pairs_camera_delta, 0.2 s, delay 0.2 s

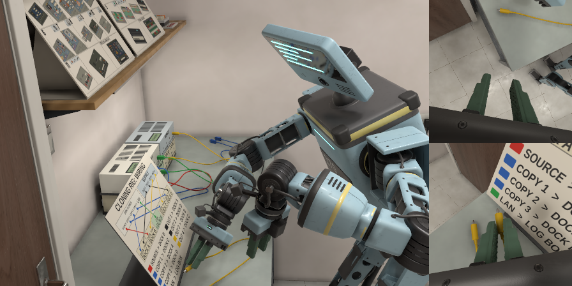R -60 331 1400, -52 84 -11, -74 -39 54, 10. L 100 248 1186, -16 82 55, 71 -29 65, 29. Base. Camera 900, -5 -93 -37

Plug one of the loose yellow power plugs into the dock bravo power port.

R: position x=-11 y=-69 z=+69 rotation rx=-0.6 ry=+8.6 rz=+1.1 grip=-10 | L: position x=+0 y=+0 z=+0 | base forward=+0 left=+0 turn_left=+0.0
